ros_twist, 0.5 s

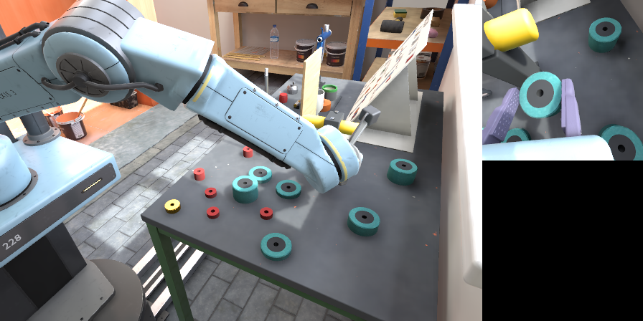R 700 382 85, 11 84 -53, 99 -13 0, 55. Camera 759 -153 452, -42 70 -58, 87 48 -5

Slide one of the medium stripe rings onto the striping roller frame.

twist: {linear: {x: -0.165, y: -0.035, z: 0.161}, angular: {x: 0.00, y: 0.00, z: 0.00}}
gripper: {position: 0.045}
